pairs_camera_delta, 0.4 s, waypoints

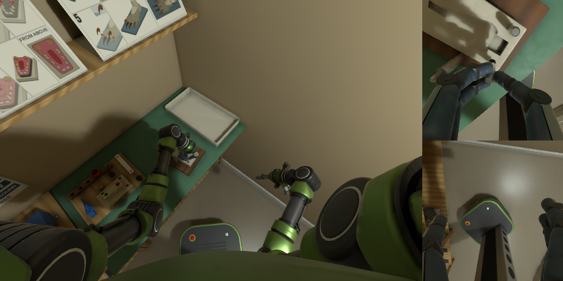R 304 218 873, 3 45 89, 89 40 -23, 126, tips 0 -75 146, 12 74 147, -12 74 147. L -125 93 951, -8 51 86, 99 14 1, 1, tips 0 10 145, 12 -8 146, -12 -9 146. Base. Camera 970, 0 -51 -86

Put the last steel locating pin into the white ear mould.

R: position x=-1 y=+0 z=-1 rotation rx=-0.2 ry=-0.3 rz=-0.4 | L: position x=-1 y=+1 z=+2 rotation rx=+0.5 ry=+0.3 rz=-0.2 grip=-1 thumb thumb_x=+0 thumb_y=-3 thumb_z=-1 index index_x=+0 index_y=+2 index_z=-1 middle middle_x=+0 middle_y=+2 middle_z=-1 | base forward=+0 left=+0 turn_left=+0.0
